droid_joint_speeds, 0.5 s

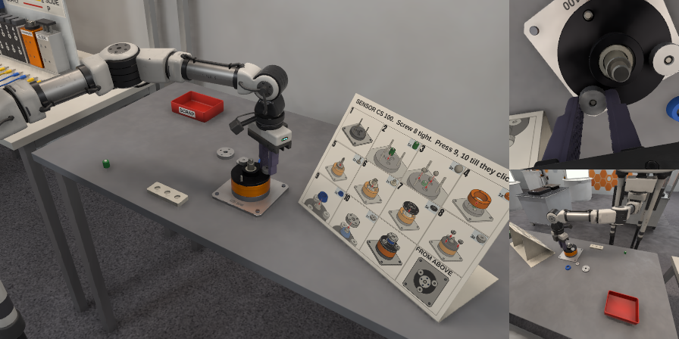R joints 10 97 94 68 -98 -89 -58, 696 -440 82, 0 0 -100, 33 94 0, 23. Torso joints 662. Base. Camera -76 -910 693, 69 45 -57, 55 -83 0

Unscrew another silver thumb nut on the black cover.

[0.00, 0.00, 0.00, 0.00, 0.00, 0.00, 0.00, 0.65, 0.000, 0.000, 0.000, 0.000]
